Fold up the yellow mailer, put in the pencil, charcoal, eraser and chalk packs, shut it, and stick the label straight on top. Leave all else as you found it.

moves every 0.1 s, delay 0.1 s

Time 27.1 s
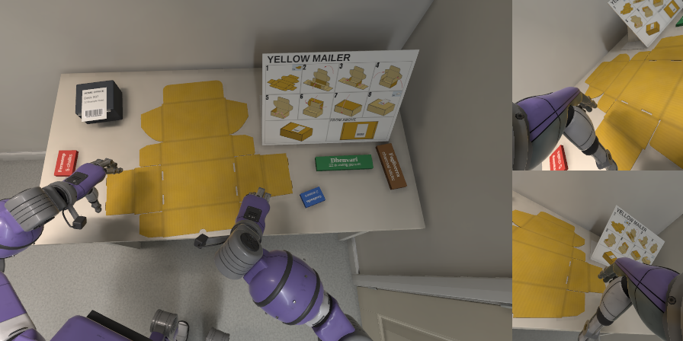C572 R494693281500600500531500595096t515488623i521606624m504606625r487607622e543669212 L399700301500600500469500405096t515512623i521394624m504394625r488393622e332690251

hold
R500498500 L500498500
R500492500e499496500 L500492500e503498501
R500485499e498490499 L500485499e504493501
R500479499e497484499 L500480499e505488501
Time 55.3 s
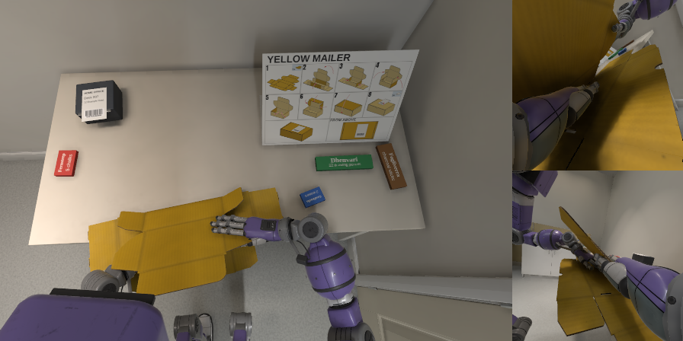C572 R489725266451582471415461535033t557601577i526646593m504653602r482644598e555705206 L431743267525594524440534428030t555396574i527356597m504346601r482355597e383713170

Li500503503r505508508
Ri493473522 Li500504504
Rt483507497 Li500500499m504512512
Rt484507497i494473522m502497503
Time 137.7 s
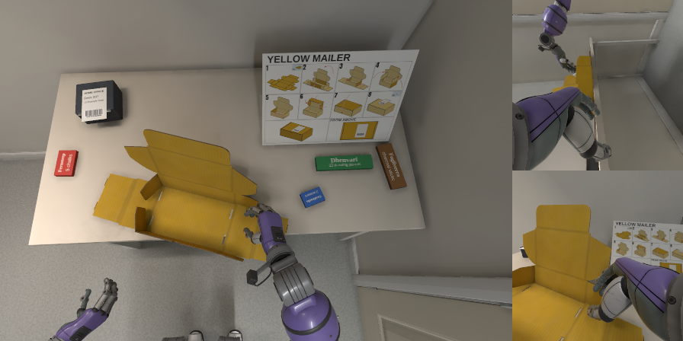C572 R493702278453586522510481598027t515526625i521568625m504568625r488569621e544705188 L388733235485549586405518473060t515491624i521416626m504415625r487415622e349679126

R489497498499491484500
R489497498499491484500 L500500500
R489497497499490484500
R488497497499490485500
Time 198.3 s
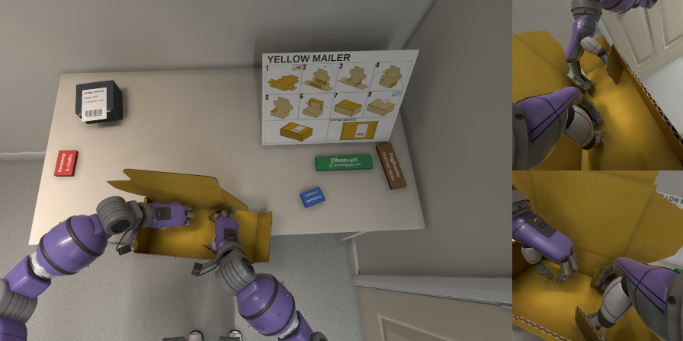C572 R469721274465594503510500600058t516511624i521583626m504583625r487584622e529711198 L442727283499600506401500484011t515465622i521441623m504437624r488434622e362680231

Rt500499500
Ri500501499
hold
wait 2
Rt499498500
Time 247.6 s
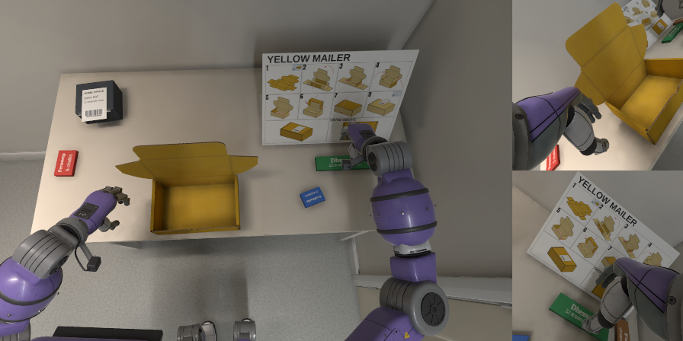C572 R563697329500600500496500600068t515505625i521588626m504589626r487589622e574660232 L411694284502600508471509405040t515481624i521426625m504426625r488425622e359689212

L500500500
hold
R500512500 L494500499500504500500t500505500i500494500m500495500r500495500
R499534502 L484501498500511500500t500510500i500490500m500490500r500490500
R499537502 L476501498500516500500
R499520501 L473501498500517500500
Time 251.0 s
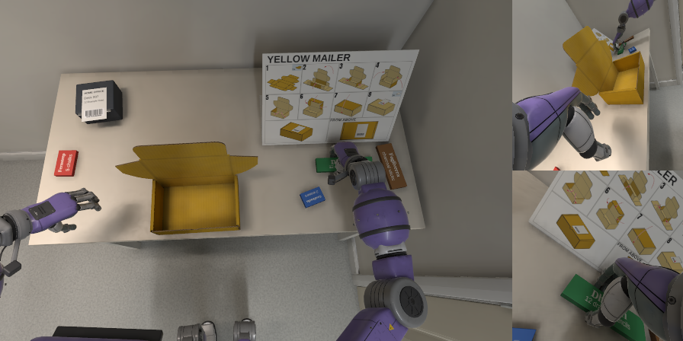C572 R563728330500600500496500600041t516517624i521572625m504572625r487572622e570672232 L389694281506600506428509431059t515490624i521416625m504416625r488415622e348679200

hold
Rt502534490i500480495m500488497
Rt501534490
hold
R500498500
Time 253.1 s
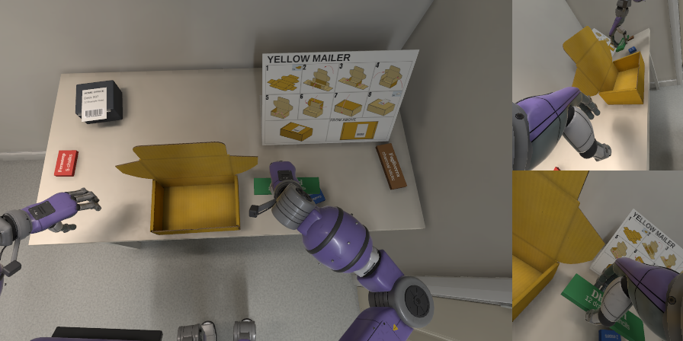C572 R507701302500600501495499600039t516517624i521572625m504572625r488572621e569669235 L389694281506600506428509431059t515490624i521416625m504416625r488415622e348679200

R453492476
R453493477e471507525
R452494483e466505527
R451496488
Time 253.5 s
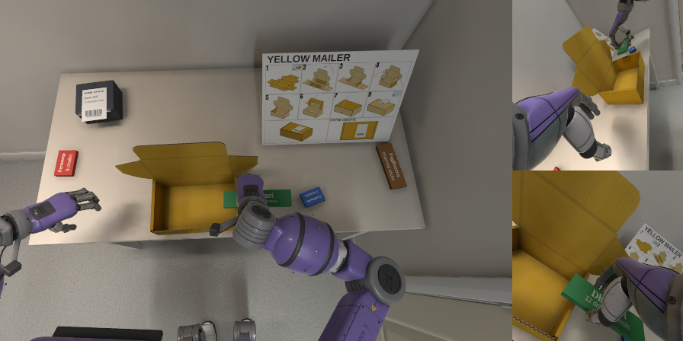C572 R487698293500600501495499600039t516517624i521572625m504572625r488572621e557672245 L389694281506600506428509431059t515490624i521416625m504416625r488415622e348679200

R449498495
R450501501499499500500
R448503505
R448504507e452500517
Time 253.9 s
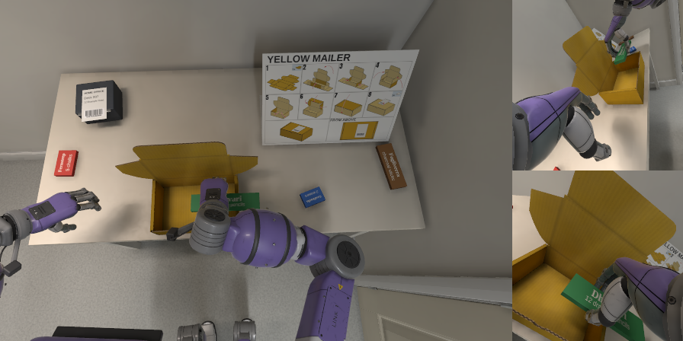C572 R465698293500600500494500600039t516517624i521572625m504572625r488572621e537675255 L389694281506600506428509431059t515490624i521416625m504416625r488415622e348679200

R453508506e458500512
R461515505e466504505
R476530503e482512497
R491544501e497519491
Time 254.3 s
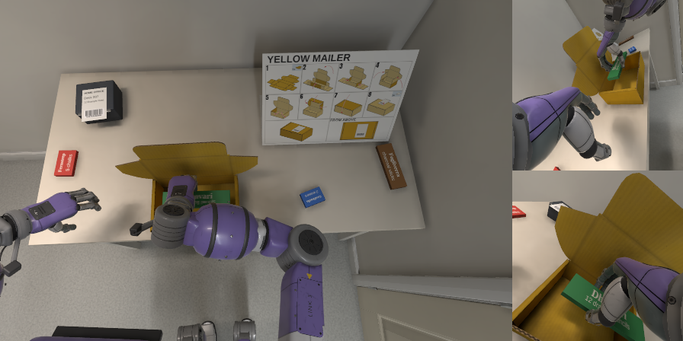C572 R448705295501600499494501600039t516517624i521572625m504572625r488572621e522676258 L389694281506600506428509431059t515490624i521416625m504416625r488415622e348679200

R499551500e504523488
R501549500e505521488
R501537500
R501521500
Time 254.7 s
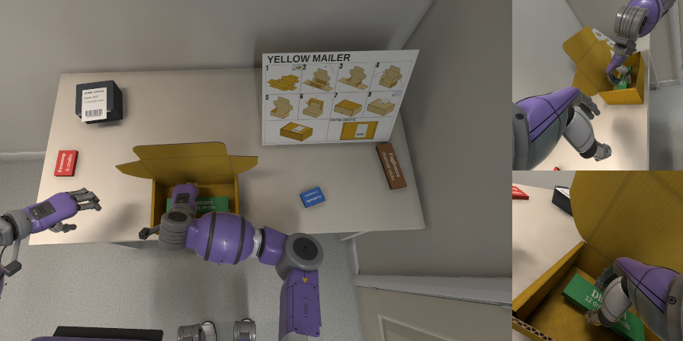C572 R448724295500600500494500600039t516517624i521572625m504572625r488572621e523685253 L389694281506600506428509431059t515490624i521416625m504416625r488415622e348679200

R500510500
R500503500
hold
hold
Rt500526494i499486497m501491497r500497499
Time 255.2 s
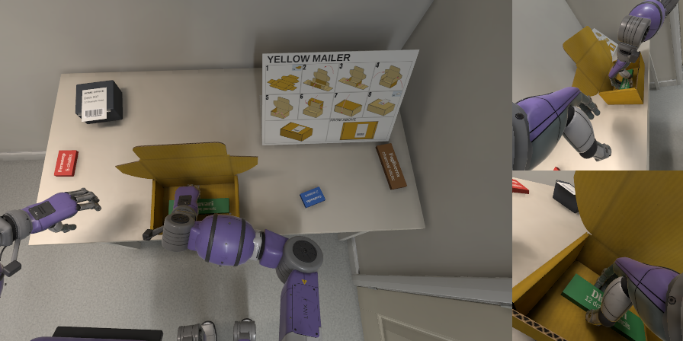C572 R448727295500600500494500600040t515517624i521572626m505572625r488572621e523686253 L389694281506600506428509431059t515490624i521416625m504416625r488415622e348679200

Rt500509499i500495499m500497499r500499500
Rt500499500i500501500m500501500r500501500
Rt500499500i500501500
Rt500499500i500502500m500502500r500502500
Rt500499500i500502500m500502500r500503500
Rt500496500i500506500m500506500r500506500
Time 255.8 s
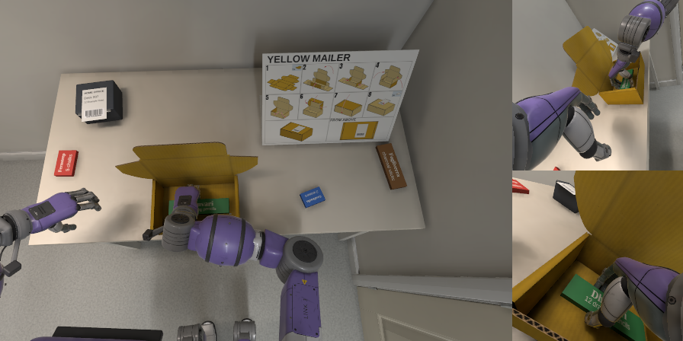C572 R448727295500600500494500600045t516514625i521574626m504574625r488574622e523686253 L389694281506600506428509431059t515490624i521416625m504416625r488415622e348679200

Rt500493500i500511500m500509500r500509500
Rt500496500i500509500
Rt500499500i500504500r500505500
hold
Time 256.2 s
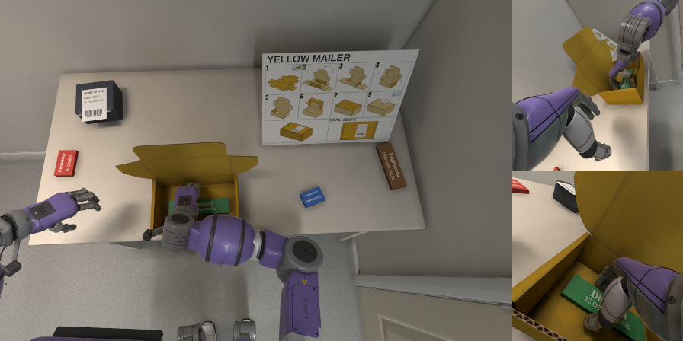C572 R448727295500600500494500600059t515509625i521584626m504583625r488583622e523686253 L389694281506600506428509431059t515490624i521416625m504416625r488415622e348679200

hold
R500478498t500501500 L480492496500499500500
R500456497 L460484491500497500500
R500446496e497477514 L451480488500496500500
R502447496t500497500i500503500m500503500r500503500e498477513 L451481487499496500500
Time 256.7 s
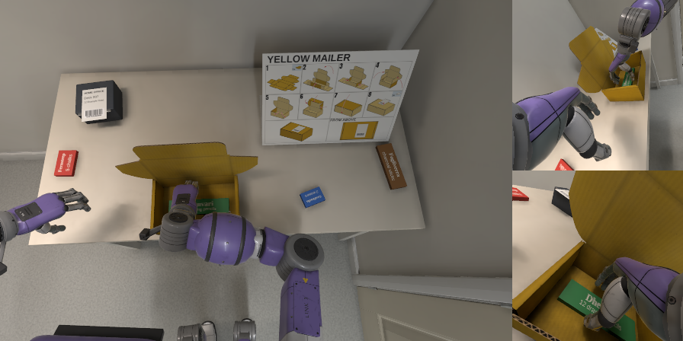C572 R448715294500600500494500600058t515510625i521583626m504583625r488584622e523680256 L378690279506600507430509429059t515490624i521416625m504416625r488415622e345674194

R511457497500499500500t500493500i500507500m500507500r500507500e507480508 L453482488499496500500
R523468498501498500500 L456482490500496501500e495489492
R538483499502496500500 L473489493
R548494500502495500500 L491496497
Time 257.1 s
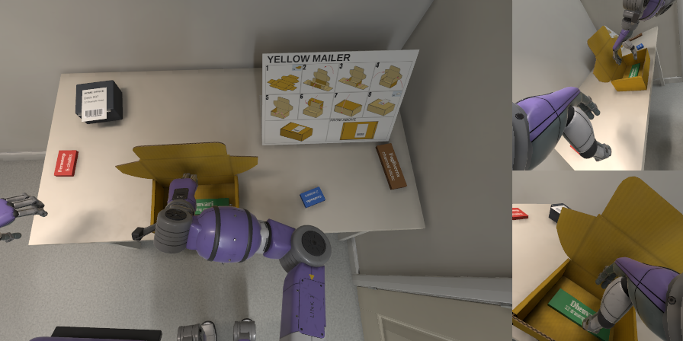C572 R455698293499600502492498600070t515504625i521590626m504589625r488590622e531675257 L359682274506600507434510426059t515490624i521416625m504416625r488415622e342670190

R553498501502495500500
R554499500502495500500e557494475
R553499500502495500500e556490471
R553499500502495500500
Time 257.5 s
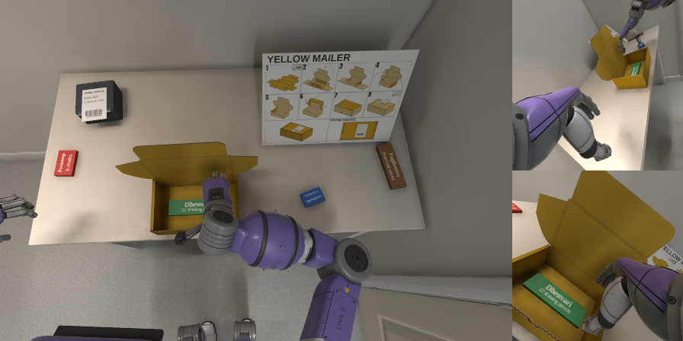C572 R477697293499600505484495599072t515503625i521590626m504590625r488591622e555672246 L358682274506600507434509426059t515490624i521416625m504416625r488415622e342669190

R554499500502495500500
R550499500502495500500
R530499500
R511500500500499500500
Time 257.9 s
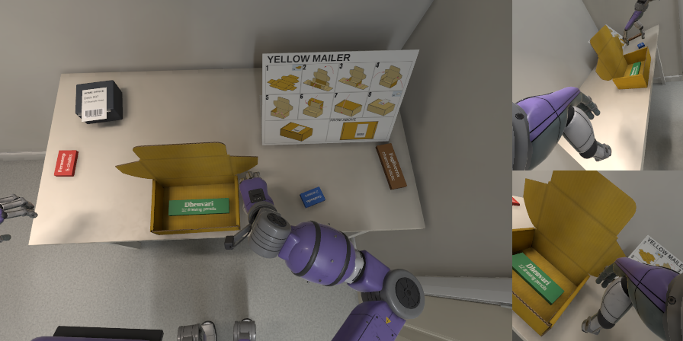C572 R499697293499600508477491597072t515503625i521590626m504590625r488591622e572667232 L358682274505600507434509426059t515490624i521416625m504416625r488415622e342669190

hold
R500500501500500500500
hold
R500500500 B500500499
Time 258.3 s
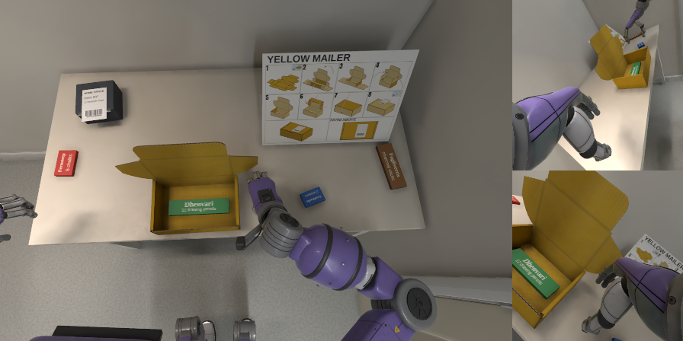C572 R500697293498600508477491597072t515503625i521590626m504590625r488591622e572667231 L358682274505600507434509426059t515490624i521416625m504416625r488415622e342669190

B504500493
B512500482
L500501502 B521500468
B530500455
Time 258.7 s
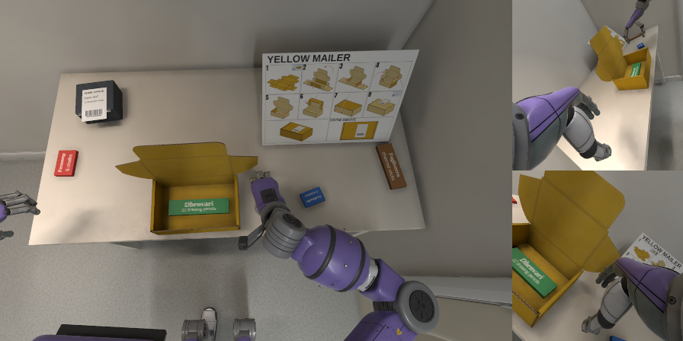C572 R504697294499600509480491598072t515503625i521590626m504590625r488591622e575667231 L362681280506600507431509428059t515490624i521416625m504416625r488415622e343669201

B536500445
B542500436
B546499430
B549498424
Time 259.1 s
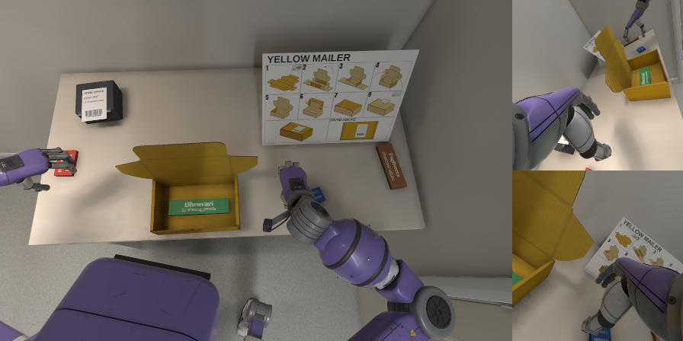C572 R524697302500600509497491600072t515503625i521590626m504590625r488591622e585667227 L382682312507600506420509441059t515490624i521416625m504416625r488415622e351669240

B550498423
B549499423
B547499426
B543499434
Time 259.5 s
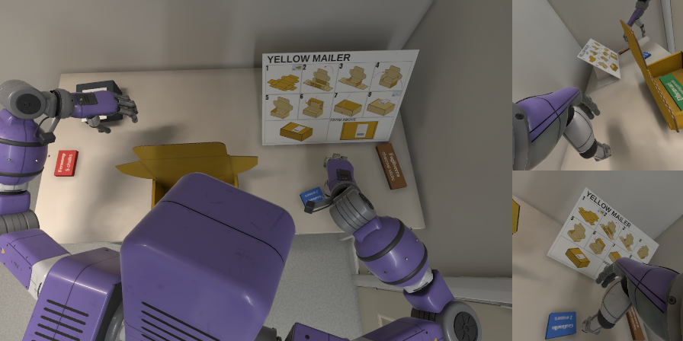C572 R554697307502600508520491598072t515503625i521590626m504590625r488591622e596667219 L418682349508600504409508460059t515490624i521416625m504416625r488415622e371669284

B539499441
B531499452
B524500463
B515500477
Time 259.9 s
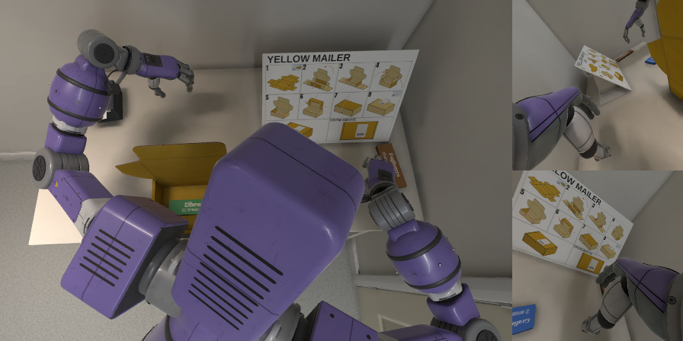C572 R576697306503600508535492593072t515503625i521590626m504590625r488591622e602667213 L449682370508600502403508476059t515490624i521416625m504416625r488415622e390669311

B506500490
hold
hold
hold
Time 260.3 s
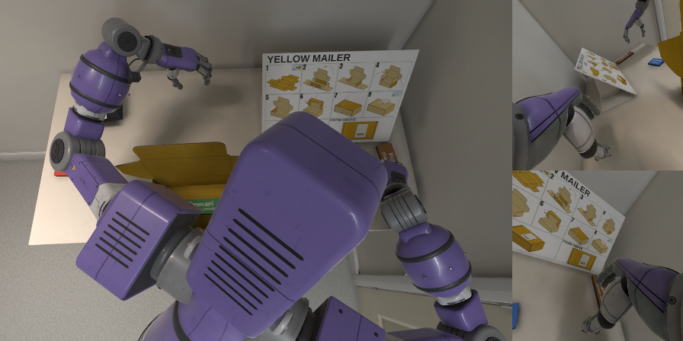C572 R580697304503600508538491592072t515503625i521590626m504590625r488591622e603667212 L454682372508600502403509479059t515490624i521416625m504416625r488415622e392669314

hold
hold
hold
hold
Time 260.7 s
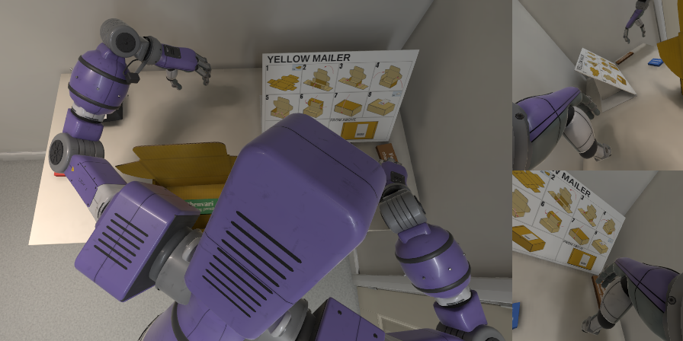C572 R580697305504600508538491592072t515503625i521590626m504590625r488591622e603667212 L454682372508600502403509479059t515490624i521416625m504416625r488415622e392669314

R506503508500507500500
R513506516499514501500
R516507520499517501500
R516507520499517501500
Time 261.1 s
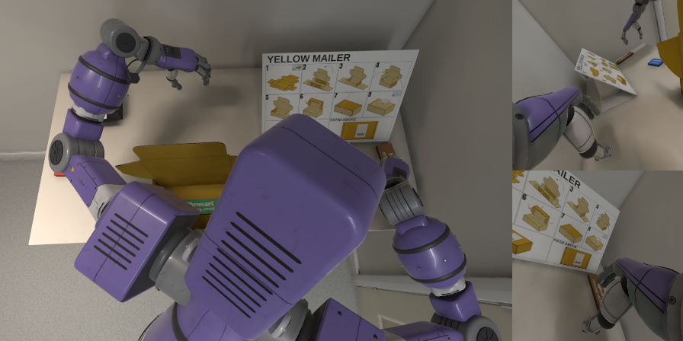C572 R584699310503600506553493585072t515503625i521590626m504590625r488591622e601670219 L454682372508600502403509479059t515490624i521416625m504416625r488415622e392669314

R516507520499517501500
R516507520499517501500
R516507520499516500500
R516507520499517500500
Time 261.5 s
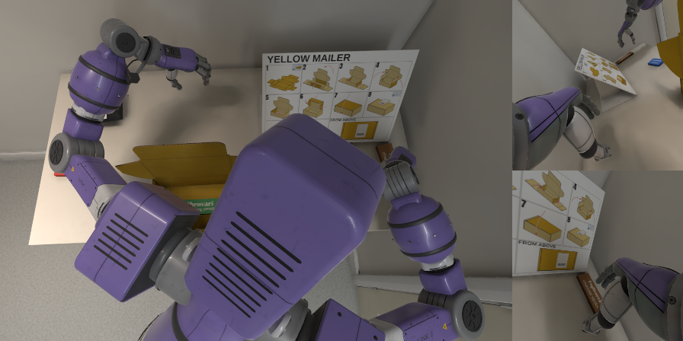C572 R591702318503600504572496569072t515503625i521590626m504590625r488591622e598673230 L454682372508600502403509479059t515490624i521416625m504416625r488415622e392669314

R516507520500517501500
R516507520500517501500e491499525
R516506519500516500500
R516506519499517500500
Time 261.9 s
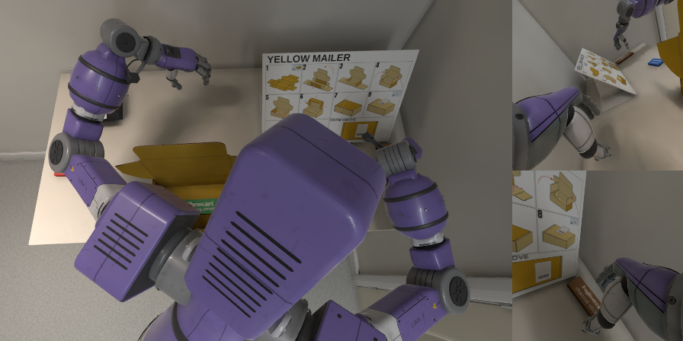C572 R598705327502600502587497549072t515503625i521590626m504590625r488591622e594673241 L454682372508600502403509479059t515490624i521416625m504416625r488415622e392669314

R516507520499517501500
R516507520499517501500
R516507520500517500500
R514506518500515500500
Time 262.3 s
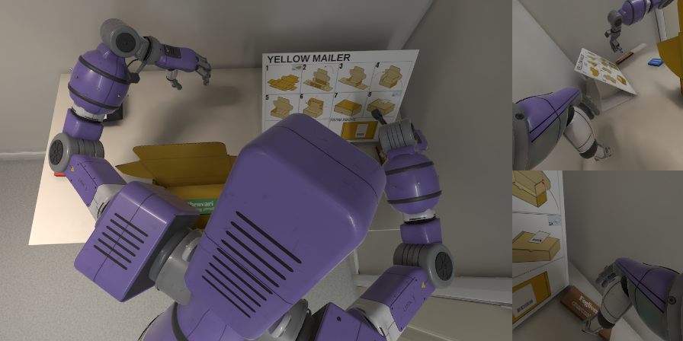C572 R605708335500600500597500525072t515503625i521590626m504590625r488591622e588672254 L454682372508600502403509479059t515490624i521416625m504416625r488415622e392669314

R509504511500509500500
R503501504
hold
hold
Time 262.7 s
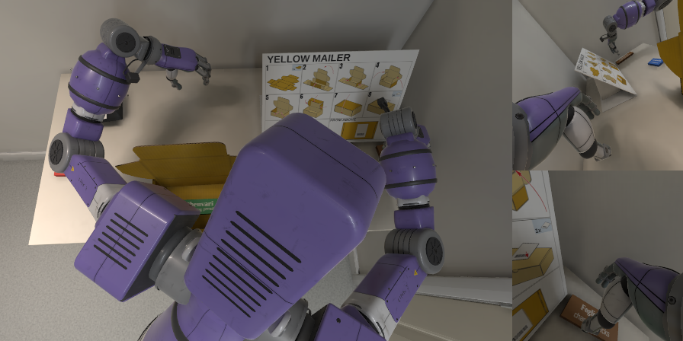C572 R607709338500600500598500518072t515503625i521590626m504590625r488591622e585671258 L454682372508600502403509479059t515490624i521416625m504416625r488415622e392669314

R497517504500500500500m500501500r500501500
R495533508
R495536507
R498528503
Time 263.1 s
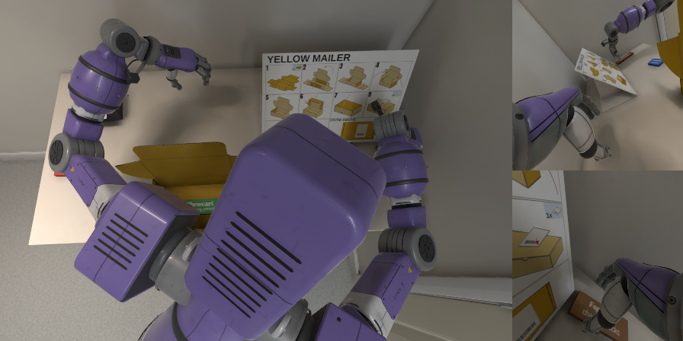C572 R606719340500600500598500518072t515503625i521590626m504591625r488591622e581675260 L454682372508600502403509479059t515490624i521416625m504416625r488415622e392669314

R499524501e496507500
R499520500e497505500
R500512500e498503500
hold
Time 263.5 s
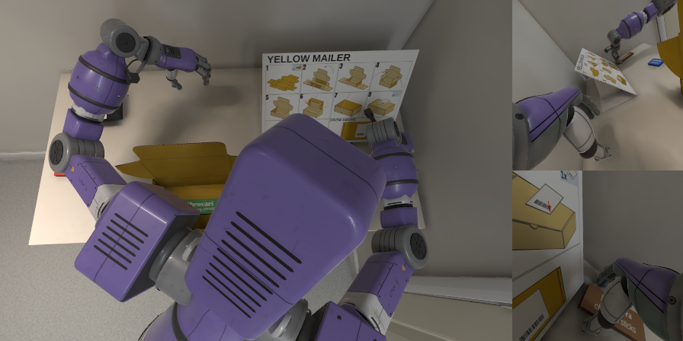C572 R605728340500600500598500518072t515503625i521590626m504591625r488591622e580677260 L454682372508600502403509479059t515490624i521416625m504416625r488415622e392669314

hold
Rt500502500i500498500m500497500r500497500
Rt500508500i500493500m500491500r500492500
Rt500512500i500489500m500488500r500488500
Rt499511500i500489500m500488500r500488500
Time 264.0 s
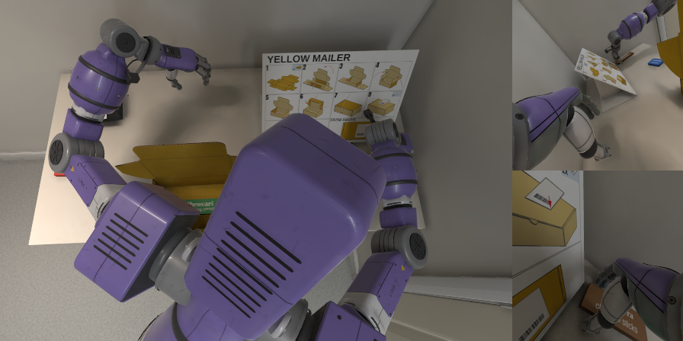C572 R606728340500600500598500518063t516508625i521586626m504585625r488586622e580677260 L454682372508600502403509479059t515490624i521416625m504416625r488415622e392669314

Rt499510500i500489500m500488500r500488500
Rt500509500i500490500m500490500r500493500
Rt500498500i500499500m500499500r500499500
Rt501513498i499495499m500499499r500498500
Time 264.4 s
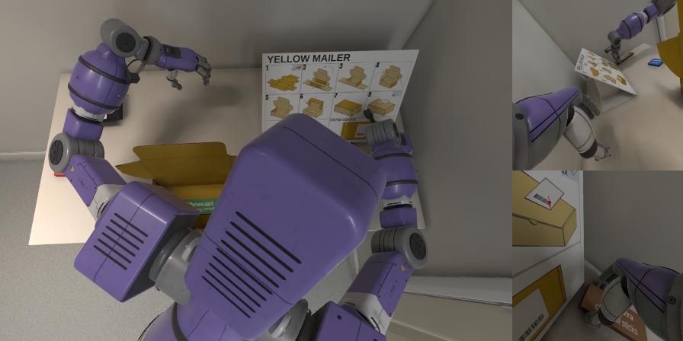C572 R606728340500600500598500518046t515514625i521575626m504575626r487575622e580677260 L454682372508600502403509479059t515490624i521416625m504416625r488415622e392669314

Rt501527494i499488497m500496498r500497499
Rt502536490i499482495m500491497r500495499
Rt502533491r500494499
Rt502534490i500478495m500488497
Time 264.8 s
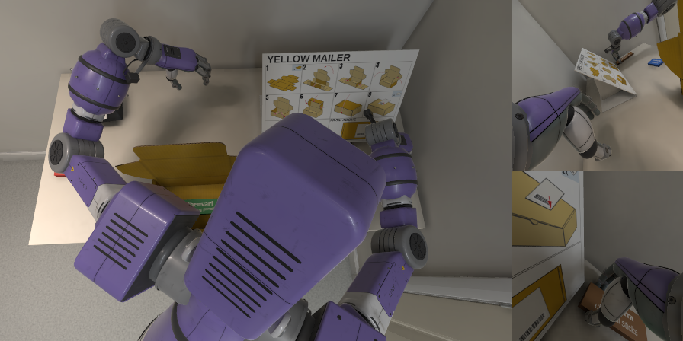C572 R606728340500600500598500518044t516517624i521575625m504576625r487575622e580677260 L454682372508600502403509479059t515490624i521416625m504416625r488415622e392669314

Rr501494499
Rt501534490
hold
R500498500
R500487497
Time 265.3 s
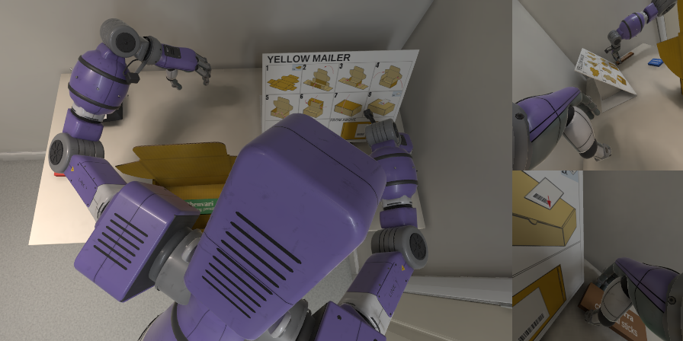C572 R606728340500600500598500518043t516516624i522575625m504575625r488574622e580677260 L454682372508600502403509479059t515490624i521416625m504416625r488415622e392669314

R500473493
R500461488
R501457486
R501471490
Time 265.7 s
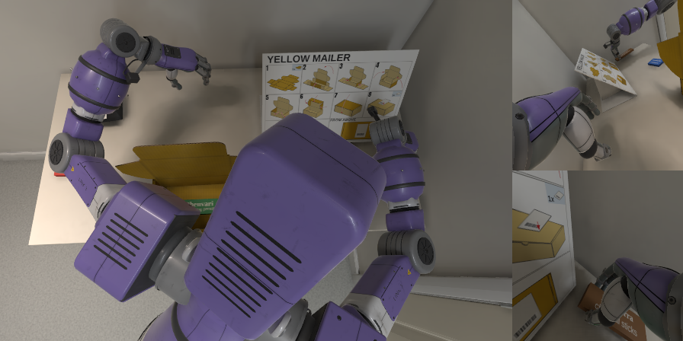C572 R605715337500600500598500517043t516516624i522574625m504575625r488574622e585674256 L454682372508600502403509479059t515490624i521416625m504416625r488415622e392669314

hold
hold
Rt500535490i499480495m501489497
R499499499500499500500
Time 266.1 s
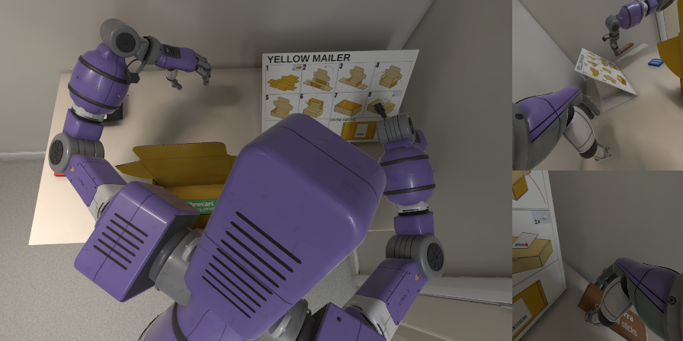C572 R606710335500600500598500518043t516516624i522574625m504575625r488574622e586673255 L454682372508600502403509479059t515490624i521416625m504416625r488415622e392669314

R494496493500493500500
R488494486501487499500e515502478
R485493482501484499500
R484493481501483499500
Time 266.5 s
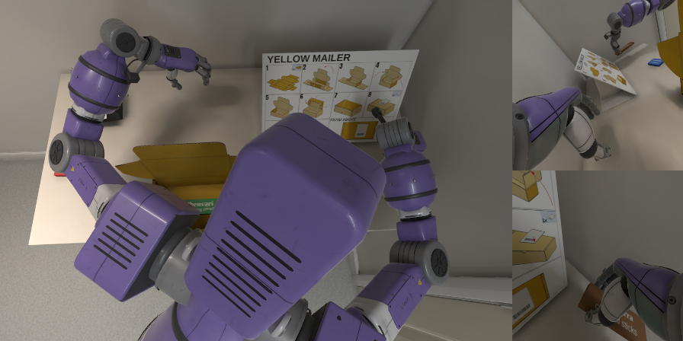C572 R602709331501600501595498530043t516516625i521574625m504575625r488575622e591674248 L454682372508600502403509479059t515490624i521416625m504416625r488415622e392670314

R485492482501483499500
R485492482500483499500
R485492482500483500500
R484492481500483500500
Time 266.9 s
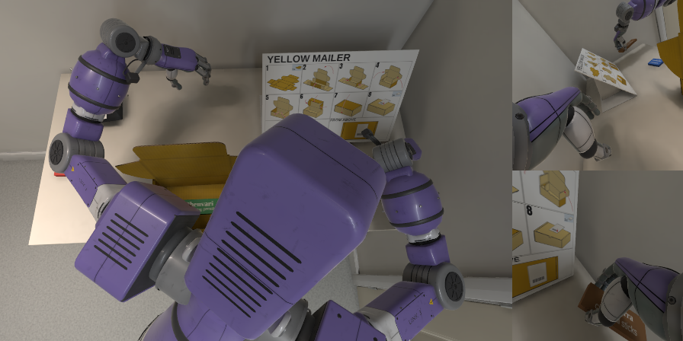C572 R596705324503600503585496553043t516516625i521574625m504575625r488575622e596674237 L454682372508600502403509479059t515490624i521416625m504416625r488415622e392669314

R484493482501483499500
R485492482501483499500e510493475
R485492482501483499500
R485492482500483499500
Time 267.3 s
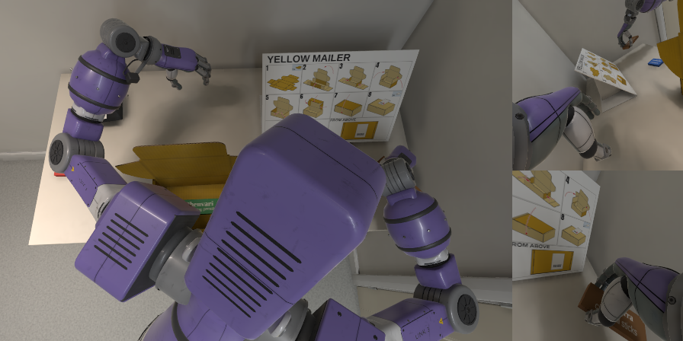C572 R589702316504600505569494572043t516516625i521574625m504575625r488575622e599672226 L454682372508600502403509479059t515490624i521416625m504416625r488415622e392670314

R485493482500483500500t499535490
R485492482501483500500
R485492482501484499500
R486492483501485499500
